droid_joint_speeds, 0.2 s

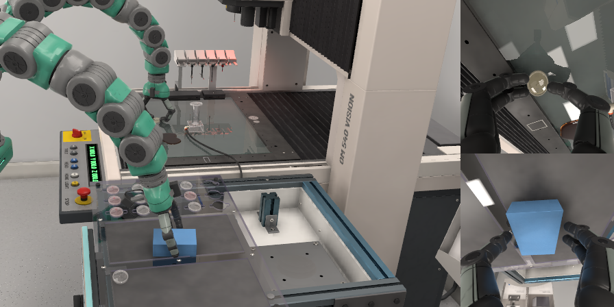R joints 3 12 11 20 -15 16 -105, 717 -357 29, 30 3 -95, -8 100 0, 84, tips 0 -51 145, 12 50 147, -12 50 147. L joints 28 13 -3 21 5 20 137, 588 464 -24, 0 0 -100, 96 -28 0, 25, tips 0 23 129, 12 -19 131, -12 -19 131. Camera 787 -1480 754, 3 91 -41, 100 -1 7

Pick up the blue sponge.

[0.00, 0.00, 0.00, 0.00, 0.00, 0.00, 0.00, 0.51, 0.000, 0.032, 0.000, 0.000, -0.036, 0.000, 0.000, -0.036, 0.000, 0.01, -0.02, 0.00, -0.02, 0.00, 0.05, 0.00, 0.92, 0.000, 0.000, 0.000, 0.000, 0.000, 0.000, 0.000, 0.000, 0.000]
